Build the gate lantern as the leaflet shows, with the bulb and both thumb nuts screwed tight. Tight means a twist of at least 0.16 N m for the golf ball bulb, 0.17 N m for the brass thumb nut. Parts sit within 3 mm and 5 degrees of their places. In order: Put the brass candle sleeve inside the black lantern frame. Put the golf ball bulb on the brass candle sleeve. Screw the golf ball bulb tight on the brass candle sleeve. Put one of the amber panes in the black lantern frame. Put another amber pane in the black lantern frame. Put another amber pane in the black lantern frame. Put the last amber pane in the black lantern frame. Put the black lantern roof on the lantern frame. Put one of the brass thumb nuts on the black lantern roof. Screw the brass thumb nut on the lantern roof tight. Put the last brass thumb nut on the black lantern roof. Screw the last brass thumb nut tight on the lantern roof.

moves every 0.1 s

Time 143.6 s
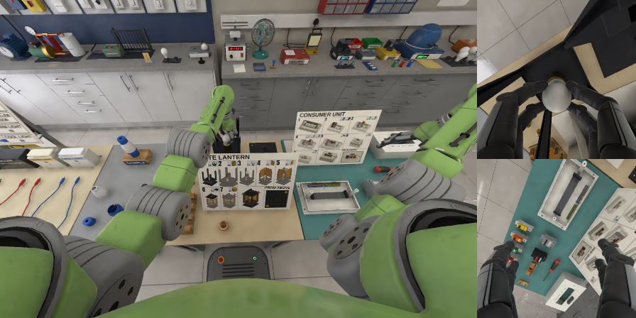C557 R646621329500600500444500583126t518426647i518574647m482574647r482426647e590581280 L482664387500600500583500445026t519521646i518479645m482479646r482522646e466591311 E498556

L499498498500557500500
L499498498500557500500m500519493
L498498498500557500500
L498498498500556500500
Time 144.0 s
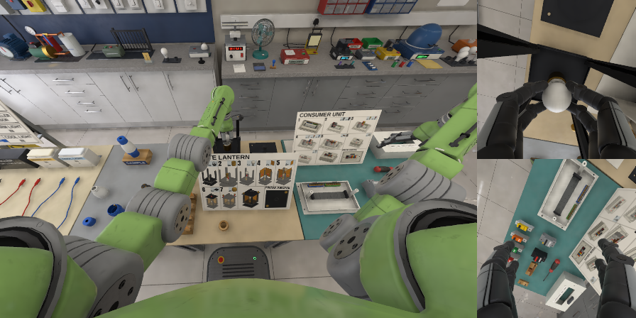C557 R646621329500600500444500583126t518426647i518574647m482574647r482426647e590581280 L482665387500600500517500401026t519521646i518479645m482479646r482522646e466594311 E498556

L498498498500556500500
L498498498500557500500
L498498498500557500500
L498498498500556500500
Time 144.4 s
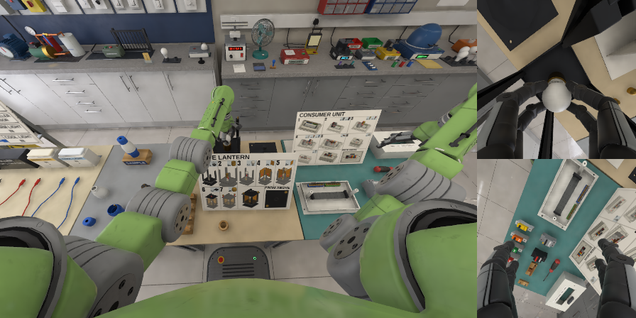C557 R646621329500600500444500583126t518426647i518574647m482574647r482426647e590581280 L482665387500600500440500420026t519521646i518479645m482479646r482522646e465597311 E498556

L498498498500556500500
L498498498501557500500
L498498498501556500500
L498498498500556500500
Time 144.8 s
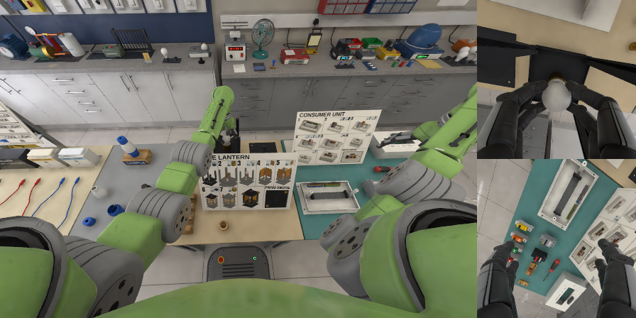C557 R646621329500600500444500583126t518426647i518574647m482574647r482426647e590581280 L482665387500600501401500488026t519521646i518479645m482479646r482522646e465600310 E498556

L498498498500557500500
L498498498500557500500
L498498498500557500500
L498498498500556500500
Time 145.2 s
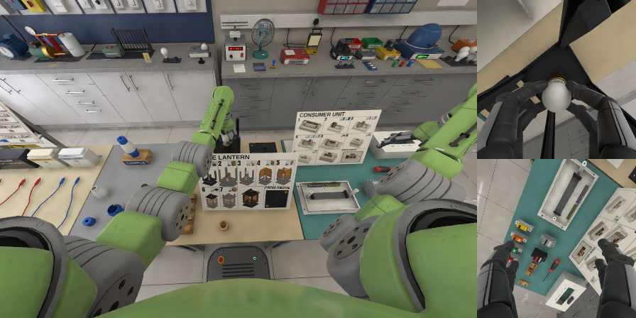C557 R646621329500600500444500583126t518426647i518574647m482574647r482426647e590581280 L482665387500600500423500564026t519521646i518479645m482479646r482522646e465601311 E498556

L498498498501556500500
L498498498501557500500
L498498498501556500500
L499498498500548500500
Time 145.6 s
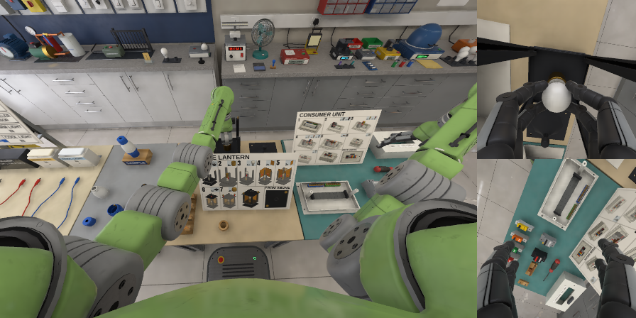C557 R646621329500600500444500583126t518426647i518574647m482574647r482426647e590581280 L482665387500600500493500600025t519521646i518479645m482479646r482522646e465603310 E498556

L499498498500540500500
L499498498500536500500
L498498498501533500500
L498498498501521500500
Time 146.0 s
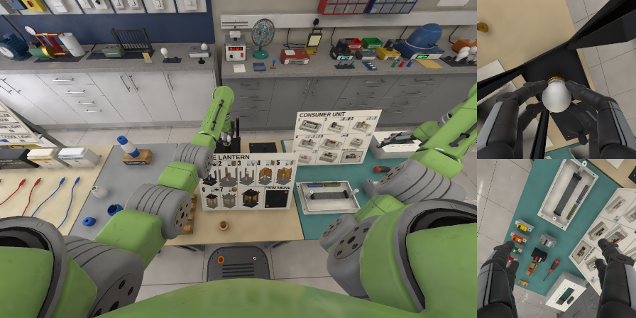C557 R646621329500600500444500583126t518426647i518574647m482574647r482426647e590581280 L482665387500600500544500590025t519520646i518479645m482479646r482522646e465604310 E498556

hold
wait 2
Lt499494498i501509497m501510497r501489497
Lt501500500i500501500m500501500r500499500
Lt500501500i500499500m500499500r500501500
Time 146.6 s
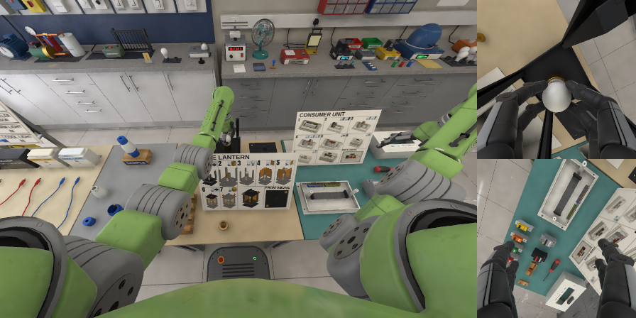C557 R646621329500600500444500583126t518426647i518574647m482574647r482426647e590581280 L482665387500600501550500587027t520521646i518478646m482478646r482523646e465604310 E498556

Lt500502500i500499500m500499500r500501500
Lt499502500i500498500m500498500r500502500
Lt499503500i500498500m500498500r500502500
Lt499503500i500497500m500498500r500503500
hold
Lt500501500
Lt500501500
L500493498t500501500i500499500m500499500
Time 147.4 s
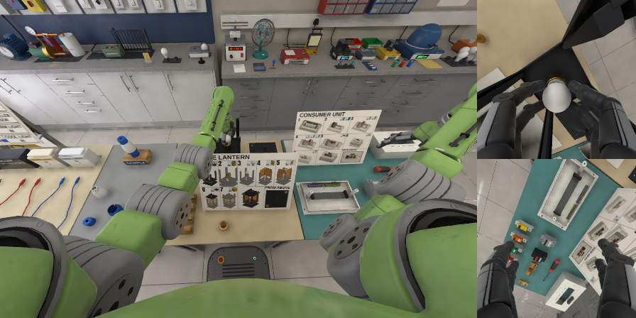C557 R646621329500600500444500583126t518426647i518574647m482574647r482426647e590581280 L482665387500600501550500586035t519526646i518474646m482474646r482527646e465604310 E498556

L499480498t499502500i500498500m500498500
L499469498500501500500r500501500
L499462498
L499458499499502500500
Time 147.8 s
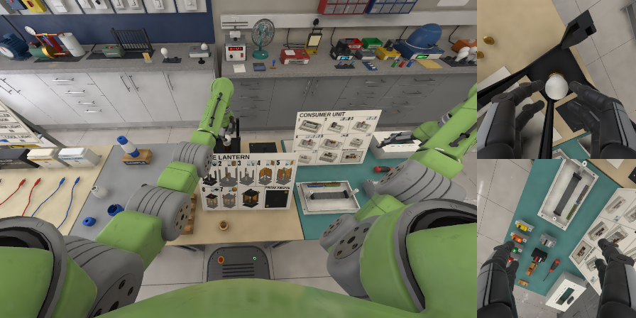C557 R646621329500600500444500583126t518426647i518574647m482574647r482426647e590581280 L482656387500600501551499586039t518527646i518473646m482472646r482527646e466601311 E498556

L499454499499502500500
L499457499500502500500
L499466499500502500500
L498478498
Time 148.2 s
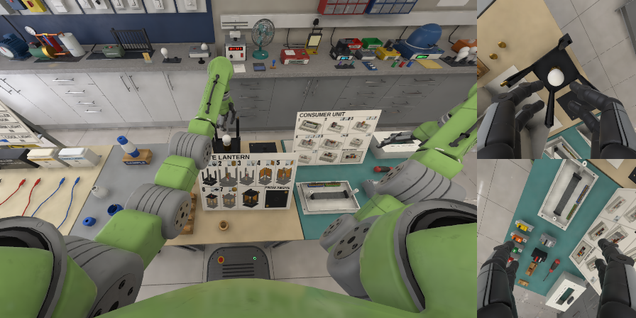C557 R646621329500600500444500583126t518426647i518574647m482574647r482426647e590581280 L482638387500600501554499584039t518528646i518472646m482472646r482528646e466592313 E498556

L498489498
hold
hold
B496500500
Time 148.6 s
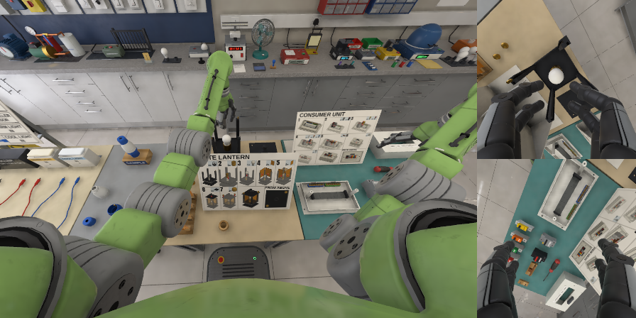C557 R646621329500600500444500583126t518426647i518574647m482574647r482426647e590581280 L482635387500600500554500584039t518528646i518472646m482472646r482528646e466590313 E498556

L499499498 B483500500
B468500501
B458500501
B459500501
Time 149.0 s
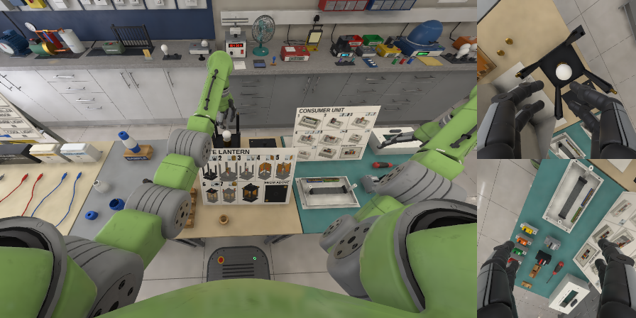C557 R646622327500600499444501583126t518426647i518574647m482574647r482426647e590581273 L482636385500600499554501584039t518528646i518472646m482472646r482528646e466590306 E498556

B469500500
B485500500
hold
hold
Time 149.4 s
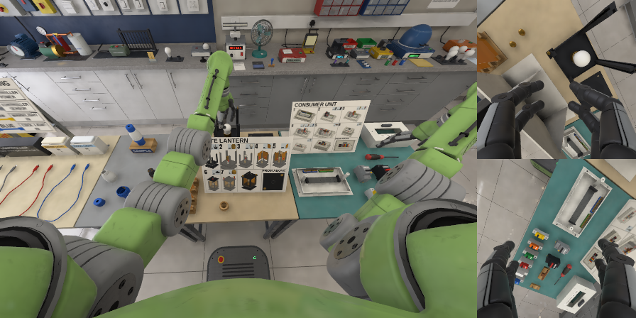C556 R646620331500600501444499583126t518426647i518574647m482574647r482426647e590582286 L482634390500600502554499584039t518528646i518472646m482472646r482528646e466590319 E498556

hold
hold
hold
hold
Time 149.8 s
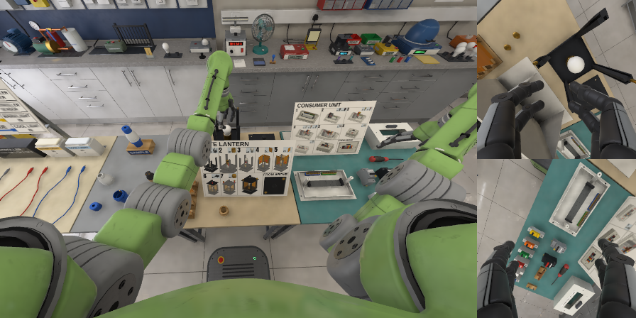C557 R646621328500600500444500583126t518426647i518574647m482574647r482426647e590581277 L482636386500600500554500584039t518528646i518472646m482472646r482528646e466590310 E498556

hold
hold
hold
R499501504 L496502502
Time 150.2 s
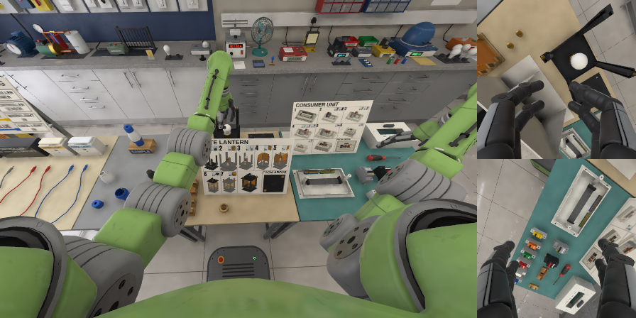C557 R646621330500600501444499583126t518426647i518574647m482574647r482426647e590581282 L482635388500600501554500584039t518528646i518472646m482472646r482528646e466590315 E498556

R499499500 L485495493500498500500
L471487482501495500500
L458481474501492500500e479498481
L452479470500490500500
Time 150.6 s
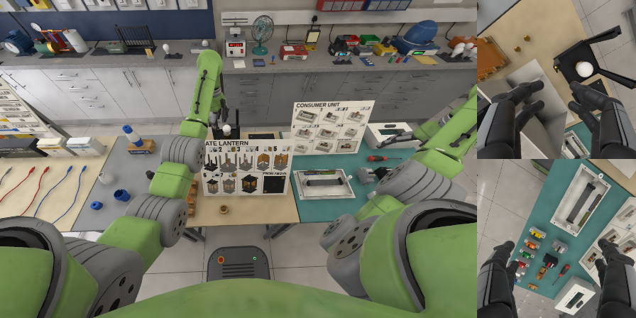C557 R646622328500600500444500583126t518426647i518574647m482574647r482426647e590582279 L472632382500600501549499587039t518528646i518472646m482472646r482528646e460593307 E498556

L449482470500488500500
L448490471499487500500
L449499471499486500500
L452510469499486500500
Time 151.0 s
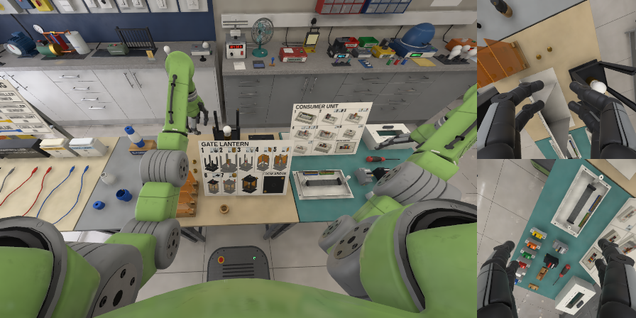C557 R646623329500600500444500583126t518426647i518574647m482574647r482426647e591583280 L452629371500600503532497595039t518528646i518472646m482472646r482528646e451594297 E498556

L457521465499485500500
L462528462499485500500
L468532459499486500500
L472533458499487500500
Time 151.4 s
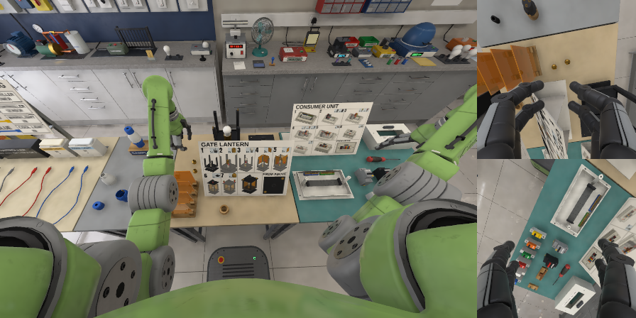C557 R646623329500600500444500583126t518426647i518574647m482574647r482426647e591583280 L437639356500600503512497599039t518528646i518472646m482472646r482528646e445604282 E498556

L475533457499488500500
L477532457499489500500
L481529464499492500500
L487523473499494500500
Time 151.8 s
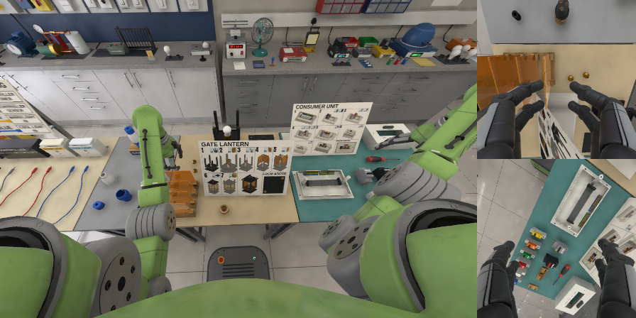C557 R646623329500600500444500583126t518426647i518574647m482574647r482426647e591583280 L428652340500600503497497600039t518528646i518472646m482472646r482528646e444615267 E498556

L493514485
hold
L498501499500500500500
hold
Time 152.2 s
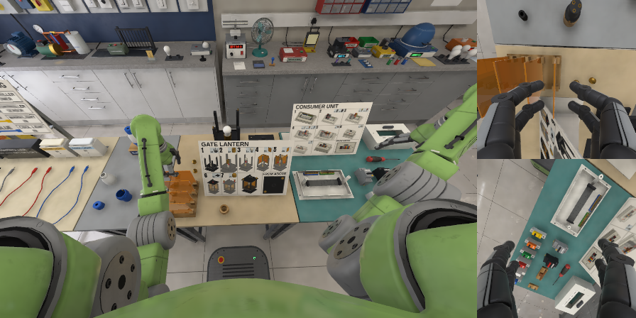C557 R646623329500600500444500583126t518426647i518574647m482574647r482426647e591583281 L427656336500600502494498600039t518528646i518472646m482472646r482528646e444618264 E498556

hold
L499507497t500499500i500502500m500502500r500498500
L500516495t500496500i500504500m500505500r500495500
L500521495
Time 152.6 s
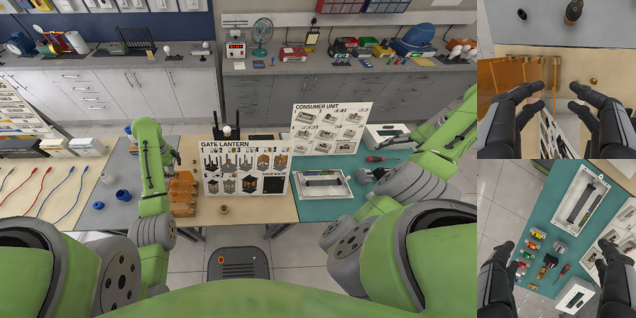C557 R646623329500600500444500583126t518426647i518574647m482574647r482426647e591583280 L427659335500600502494498600037t518526646i518474646m482474646r482526646e444620263 E498556

L499520498i500504500m500504500r500495500
L499518499t500497500i500504500m500504500r500496500
L499516499t500497500
L499510499501501500500t500499500i500500501m500500501r500500501
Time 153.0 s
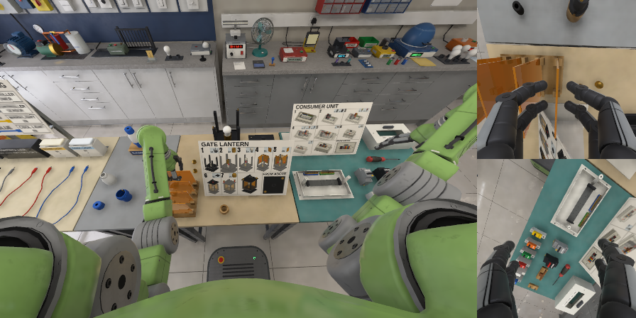C557 R646623329500600500444500583126t518426647i518574647m482574647r482426647e591583280 L427667335500600502494498600028t518522646i518478646m482479646r482521646e444625261 E498556

Lt500497499i500505499m500506498r500494498
Lt500492498i500514496m500514495r500485495
L499499499t500486495i500522491m500522491r500477491
Lt500502502i500498502m500498502r500502502
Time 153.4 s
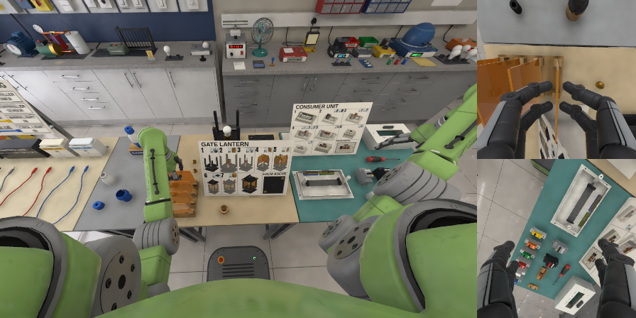C557 R646623329500600500444500583126t518426647i518574647m482574647r482426647e591583280 L427668335500600503495497600008t518514644i518490643m482490642r482509642e444625261 E498556

Lt500501503i500497504m500497504r500507504
Lt500503504i500490505m500490505r500509504
Lt500497501
Lt500495500i500497500
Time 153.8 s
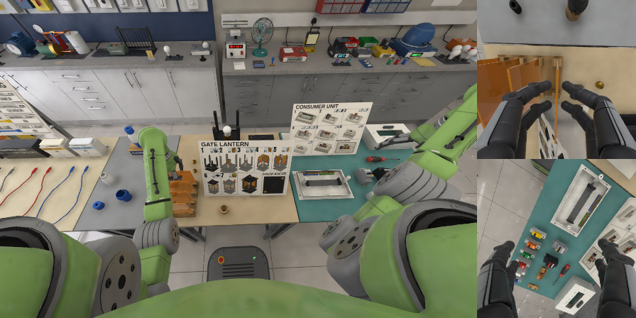C557 R646623329500600500444500583126t518426647i518574647m482574647r482426647e591583280 L427668335500600503495497600016t518515647i518484647m482484647r482516646e444625261 E498556

Lt500494500
Lt500494500
Lt500495500
Lt500494500
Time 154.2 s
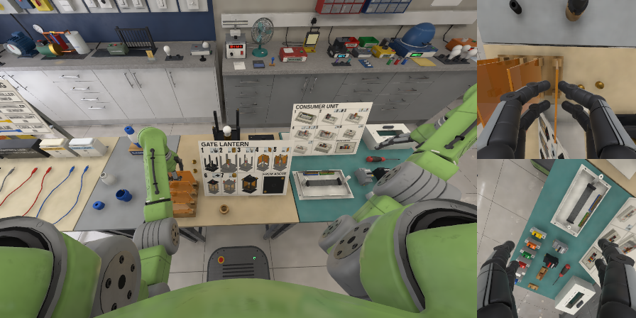C557 R646623329500600500444500583126t518426647i518574647m482574647r482426647e591583280 L427668335500600503495497600010t518508647i518483647m482482647r482517646e444625261 E498556

Lt500497498i500506498m500507498r500495498
Lt500492495i500514495m500515494r500486495
Lt500487492i500522491m500523490r500478491
Lt500486493i500520491m500520491r500480491
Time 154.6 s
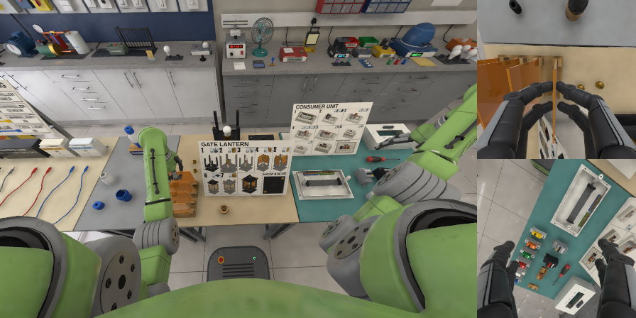C557 R646623329500600500444500583126t518426647i518574647m482574647r482426647e591583280 L427668335500600503495497600000t518505645i518490644m482491644r482506643e444625261 E498556

Li500516493m500516493r500488495
Li500515493
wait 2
L499489499
L499479499
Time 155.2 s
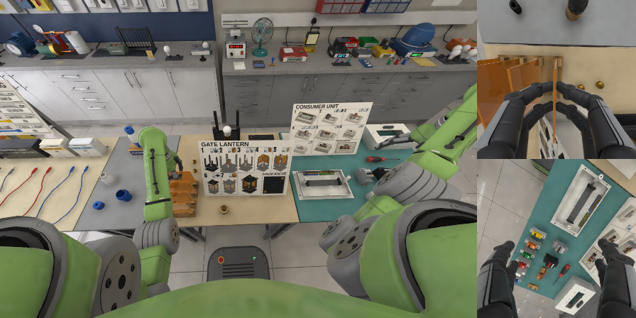C557 R646623329500600500444500583126t518426647i518574647m482574647r482426647e591583280 L427667335500600503496497600000t518504645i518491644m482491645r482505643e444625261 E498556

L499473499500499500500
L499473499499498500500
L499474500498493499500
L499478500497490499500
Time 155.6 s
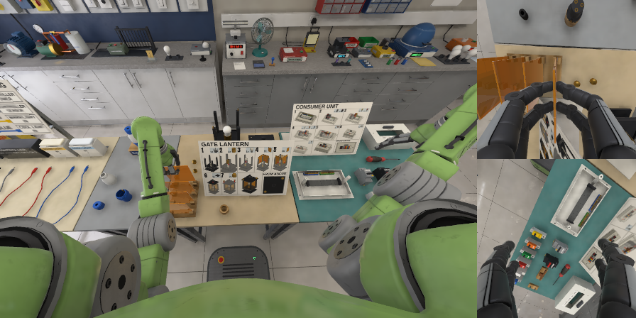C557 R646623329500600500444500583126t518426647i518574647m482574647r482426647e591583280 L427657335500600502493498600000t518504645i518490644m482491644r482505643e444617263 E498556

L499486500498492500500
hold
Lt500487493r500488494
hold
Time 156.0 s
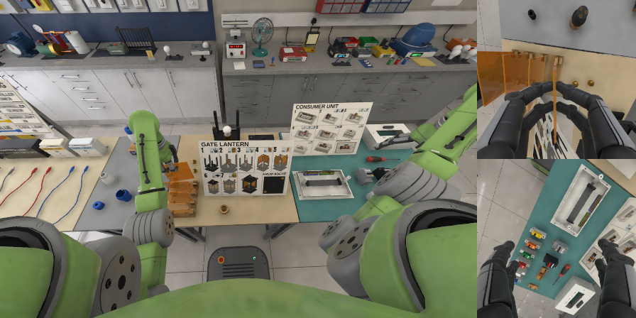C557 R646623329500600500444500583126t518426647i518574647m482574647r482426647e591583280 L427653336499600500484500599000t518504645i518490644m482491644r482505643e444614264 E498556

hold
hold
L499500499500500499500
hold
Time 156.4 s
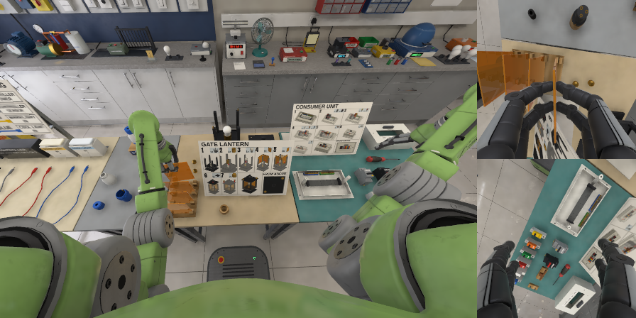C557 R646623329500600500444500583126t518426647i518574647m482574647r482426647e591583280 L427653336500600500484500599000t518504645i518490644m482491644r482505643e444614264 E498556

L499500499
hold
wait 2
B507500500
B519500500
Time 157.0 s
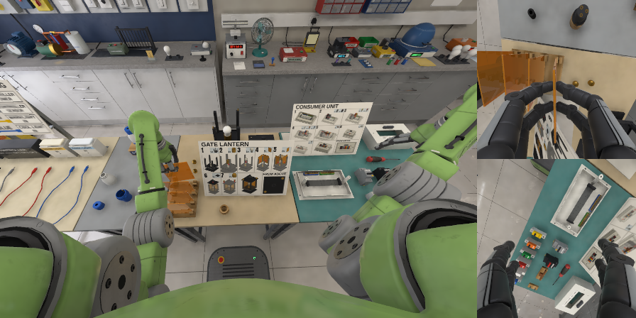C557 R646623330500600500444500583126t518426647i518574647m482574647r482426647e591583281 L427653336500600500484500599000t518504645i518490644m482491644r482505643e444614265 E498556

B532501499
L499502506m500515493r500487493 B538501499
B537501500
B528500500
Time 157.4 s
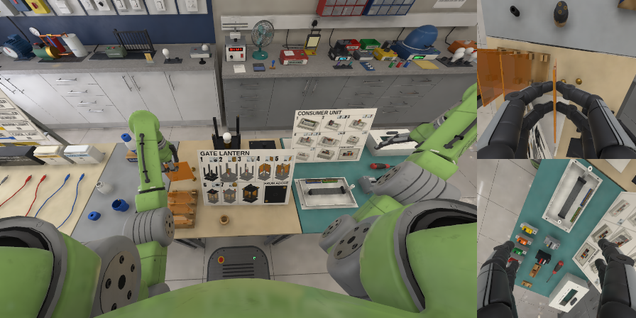C557 R646624330500600500444500583126t518426647i518574647m482574647r482426647e591583280 L427653336500600500484500599000t518504645i518490644m482491644r482505643e444614264 E498556

B514500500
hold
hold
hold
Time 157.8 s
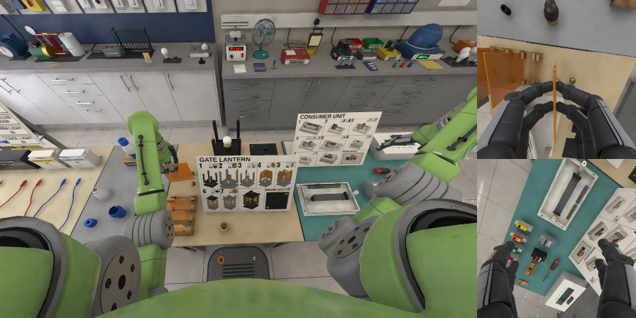C557 R646623327500600500444500583126t518426647i518574647m482574647r482426647e590583278 L427653334500600500484500599000t518504645i518490644m482491644r482505643e444614262 E498556

hold
hold
hold
hold
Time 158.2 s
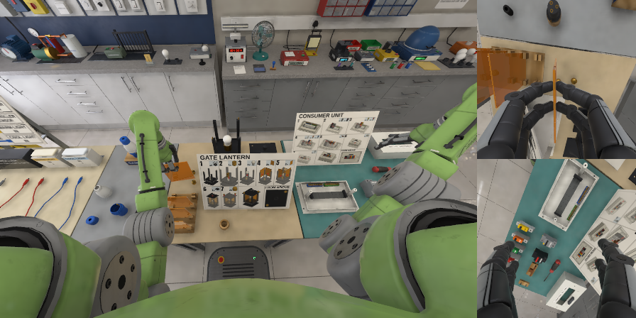C557 R646624330500600500444500583126t518426647i518574647m482574647r482426647e591583281 L427653336500600500484500599000t518504645i518490644m482491644r482505643e444614265 E498556

hold
hold
hold
L508488509500494500500
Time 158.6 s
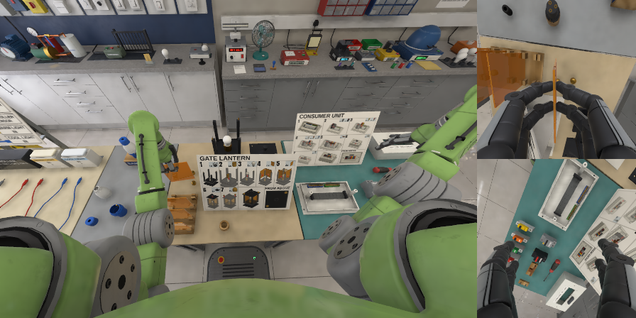C557 R646623329500600500444500583126t518426647i518574647m482574647r482426647e591583280 L427653336500600500484500599000t518504645i518490644m482491644r482505643e444614264 E498556

L516478524500487500500
L524469535500479500500
L528465538500472500500e506470535
L529461537501467500500
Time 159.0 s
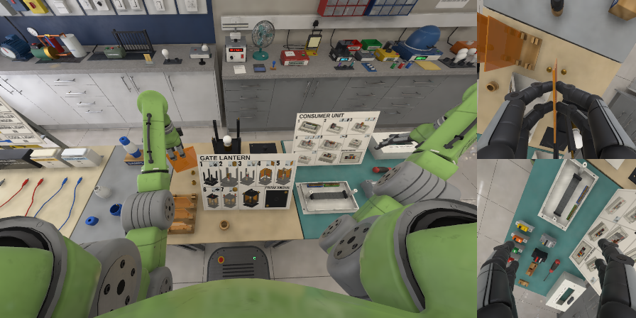C557 R646624330500600500444500583126t518426647i518574647m482574647r482426647e591583280 L436642348500600499458501591000t518504645i518490644m482491645r482505643e445603276 E498556

L527459535501464500500
L525458533501461500500
R498498497 L525457534501460500500e510462538
L526459535501461499500i500515493m500514493r500487492
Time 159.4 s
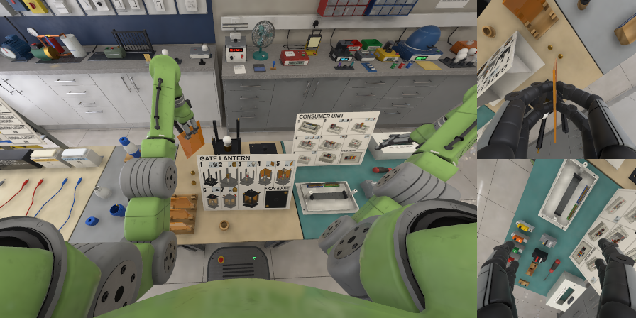C557 R646624329500600500444500583126t518426647i518574647m482574647r482426647e590584280 L447625364500600499417500556000t518504645i518490644m482491645r482505643e449586290 E498556

L529461536502463499500e513469539
Re501501502 L532464536502466500500e516471538
L534468534502470500500
L530477528501478500500e516477530
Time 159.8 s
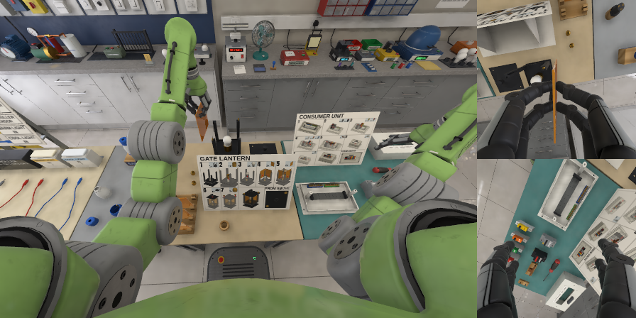C557 R646624329500600500444500583126t518426647i518574647m482574647r482426647e590584279 L460611379500600499401500510000t518504645i518490644m482491644r482505642e455572305 E498556

Re501501501 L523488519501486500500e513488522
Re501501502 L512495509502493500500e507497511
hold
hold
